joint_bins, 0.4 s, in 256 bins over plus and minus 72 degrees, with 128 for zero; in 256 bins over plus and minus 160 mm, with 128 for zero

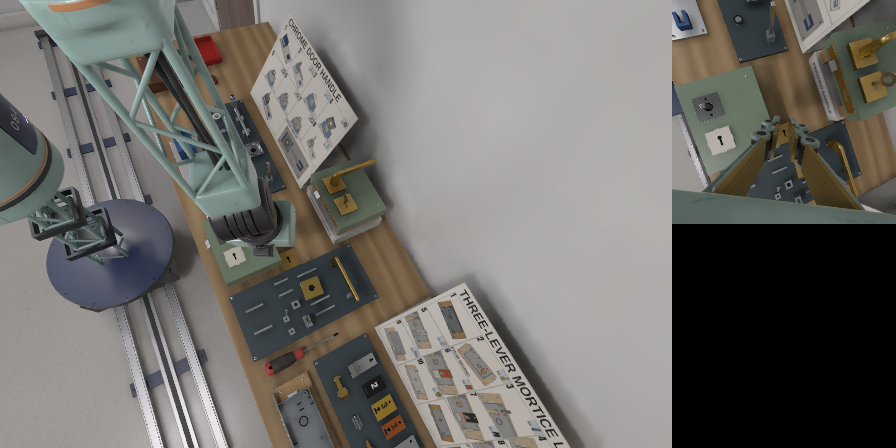R joints 48 56 111 57 19 14, 580 -485 109, 23 15 -96, 87 -47 14, 16. Torso joints 337. Base. Camera 471 -761 891, 30 29 -91, 87 -46 14

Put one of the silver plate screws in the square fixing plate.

122 131 118 75 128 164 23 128 128 128 128
